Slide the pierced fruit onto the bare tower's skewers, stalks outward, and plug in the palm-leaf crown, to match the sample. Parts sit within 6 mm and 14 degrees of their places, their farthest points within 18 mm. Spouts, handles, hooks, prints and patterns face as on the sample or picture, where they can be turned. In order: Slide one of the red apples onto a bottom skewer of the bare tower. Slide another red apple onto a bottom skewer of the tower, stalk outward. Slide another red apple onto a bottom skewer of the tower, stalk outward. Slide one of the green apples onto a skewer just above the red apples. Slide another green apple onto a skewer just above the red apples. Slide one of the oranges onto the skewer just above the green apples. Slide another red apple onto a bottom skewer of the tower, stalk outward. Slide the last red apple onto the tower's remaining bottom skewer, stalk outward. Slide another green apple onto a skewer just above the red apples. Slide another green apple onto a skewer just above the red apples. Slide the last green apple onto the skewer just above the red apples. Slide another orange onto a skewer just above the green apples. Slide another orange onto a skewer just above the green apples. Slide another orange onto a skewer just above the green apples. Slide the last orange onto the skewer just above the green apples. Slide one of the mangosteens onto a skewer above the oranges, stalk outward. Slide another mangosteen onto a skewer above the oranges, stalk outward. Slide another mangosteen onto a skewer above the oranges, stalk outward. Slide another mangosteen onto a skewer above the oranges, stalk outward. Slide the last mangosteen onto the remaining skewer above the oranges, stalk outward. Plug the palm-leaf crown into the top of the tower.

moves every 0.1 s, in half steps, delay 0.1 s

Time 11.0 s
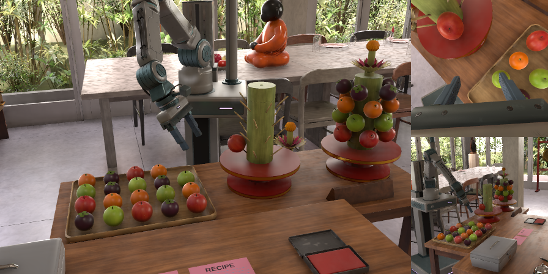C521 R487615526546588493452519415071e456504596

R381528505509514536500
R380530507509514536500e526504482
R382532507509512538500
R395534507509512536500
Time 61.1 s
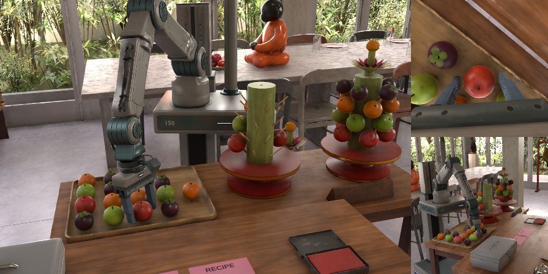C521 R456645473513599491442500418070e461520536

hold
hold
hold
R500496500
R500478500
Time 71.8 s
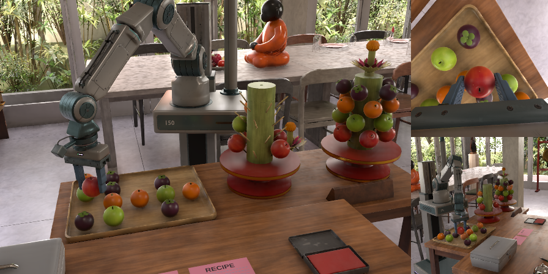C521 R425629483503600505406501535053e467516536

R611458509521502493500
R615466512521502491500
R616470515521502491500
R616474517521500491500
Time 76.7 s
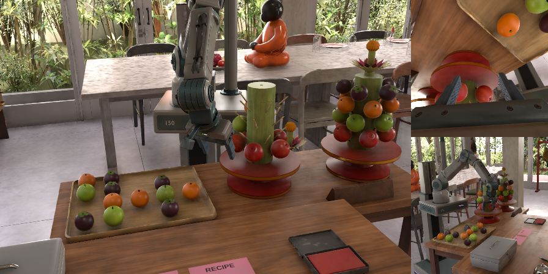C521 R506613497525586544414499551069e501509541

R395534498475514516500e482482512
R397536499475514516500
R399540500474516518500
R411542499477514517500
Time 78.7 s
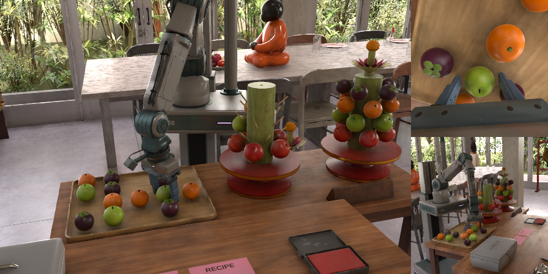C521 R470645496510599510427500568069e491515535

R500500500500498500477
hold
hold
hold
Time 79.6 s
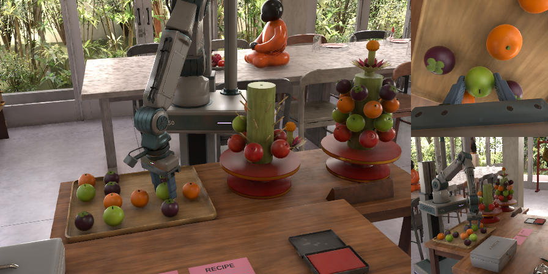C521 R470642496510599510426501568051e491512537

R548430515515508481500
R565430520521510475500
R575432520522512471500
R579432521522512471500e504482518
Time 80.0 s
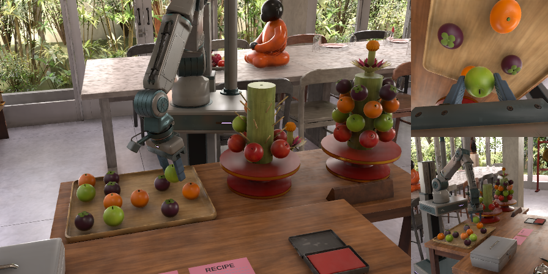C521 R479628499522596518430503572051e491506542

R581430522522512471500
R581430522524512471500
R579434521524510471500
R579438521524510471500
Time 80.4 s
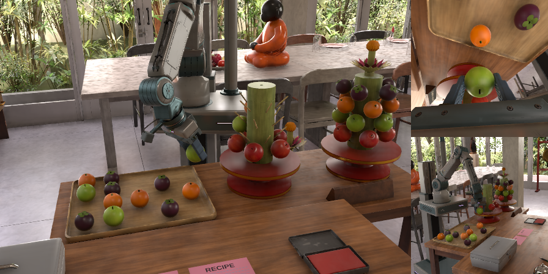C521 R495614503542585530437504578051e492502546

R580440519522512471500
R578442519522512473500
R569452521521510475500
R559466518518508478500
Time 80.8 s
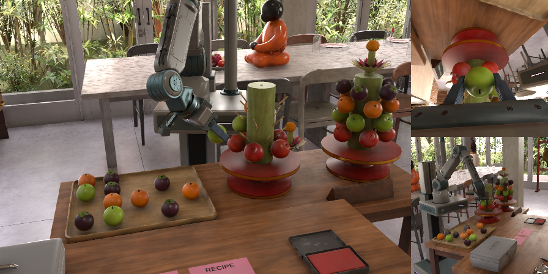C521 R509603507558572538443503582051e491500548

R535484509512506487500
R514494504
R500500500501500498500
hold
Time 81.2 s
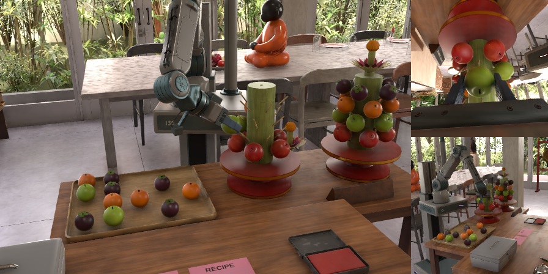C521 R519597510568560542448500585051e491500548

hold
R511510507
R521520514499500502500
R526528517
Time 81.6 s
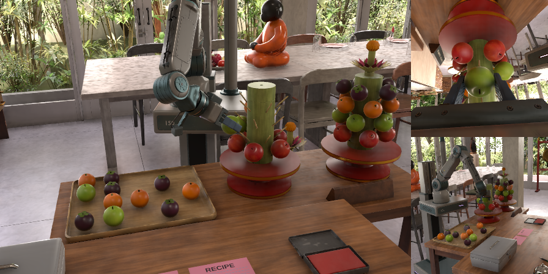C521 R520597510569559542447501585051e491500548

R525528515
R523528515
R525528515
R525530515
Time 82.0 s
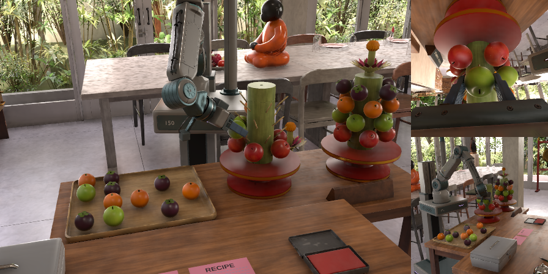C521 R524602513568560542448500585051e493501547

R521526514
R512514508
R501502502500500500506
hold
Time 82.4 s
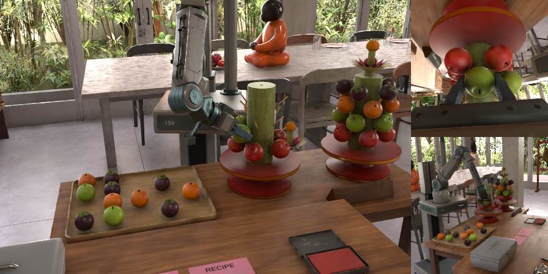C521 R527606515569560542448500585051e494502546

hold
hold
hold
R501502502499500502518
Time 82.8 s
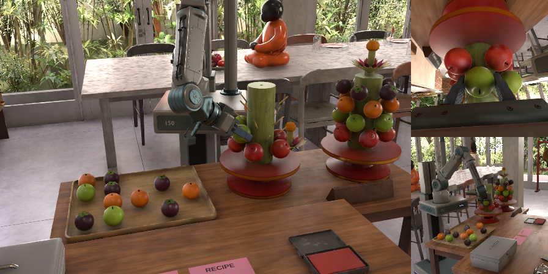C521 R527606515569560542448501585051e494502546

hold
hold
hold
R491490494
R479474486
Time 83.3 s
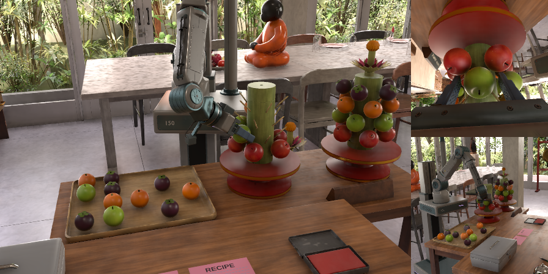C521 R528606515568560542448500585069e495502546

R461468477495498503500
R442472470490496508500e492490508
R427488464484492514500
R419506462478488521500
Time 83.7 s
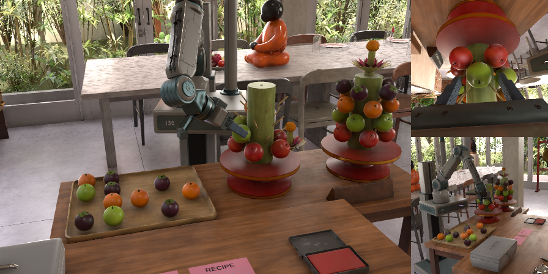C521 R520601511566563540447502585069e493500548

R414518458475488524500
R410524457472486526500
R408526457472486526500
R407528454472486526500
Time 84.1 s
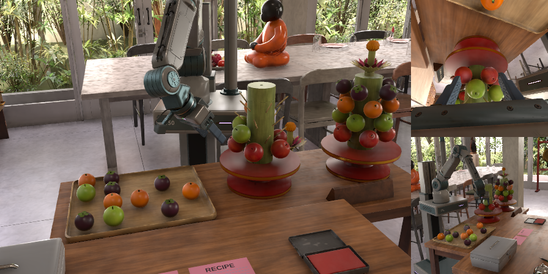C521 R503604503552579533439507579069e491499548

R405528454472488526500
R405528454472486526500
R407530454474486526500
R407532454474486526500
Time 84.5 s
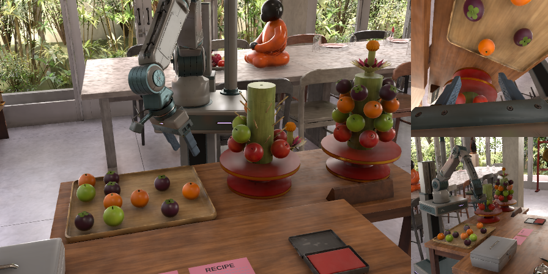C521 R484609493535591521430510571069e489501547

R409532455472486526500e495514488
R409532455472486526500
R413532454472486526500
R411534453472486526500
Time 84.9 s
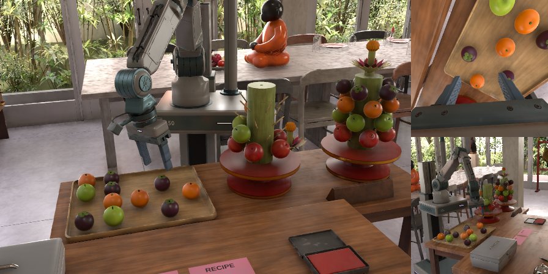C521 R466616484516599506422509562069e487504544

R413534454472486526500
R413534454472486526500
R423538456474486526500
R435540464477488525500
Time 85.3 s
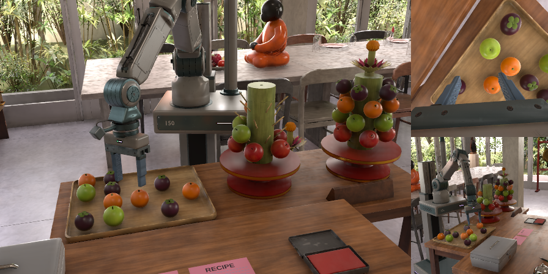C521 R448623474499599488415506552069e482508541

R457532476483492518500
R480516488489496509500
hold
R502500501
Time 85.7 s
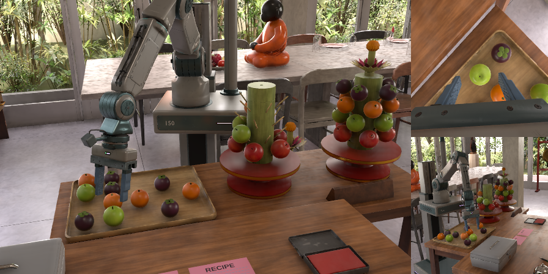C521 R438629469488596475411501546069e479511538

hold
hold
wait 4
R500528500
R500554500
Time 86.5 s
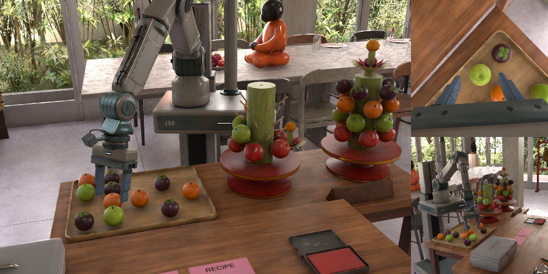C521 R438629469488596475411501546069e479511538

R498566499
R498558499501500498500
R498546501
R500538500
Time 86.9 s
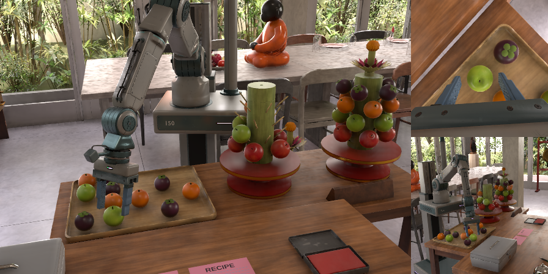C521 R438639469488596475411501547069e476517534

R501520498
hold
hold
hold
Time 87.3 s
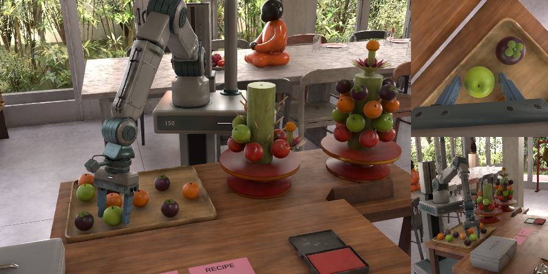C521 R438645469488596475412501547069e474521532

R502500501500500500477
hold
hold
hold
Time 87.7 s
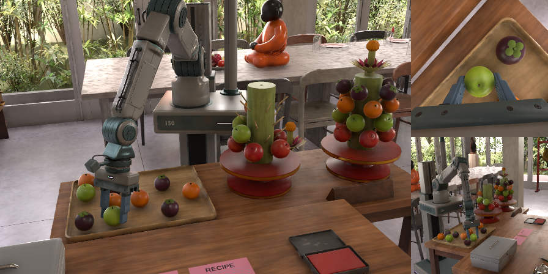C521 R438645469488596475412501547051e474520532

R500488500
R500468500
R512450503502498501500
R533442509508494500500
R560444514515488498500
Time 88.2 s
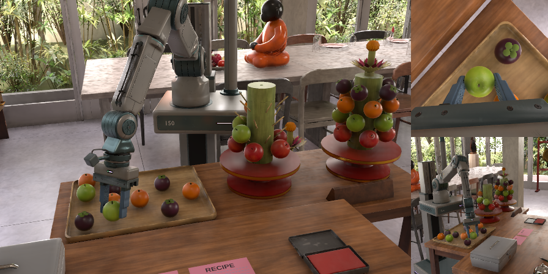C521 R439640469488596475411501546051e476517534

R585450521519484497500
R600456527521482497500e573472520
R607460527521482497500e575476520
R607460527521482497500
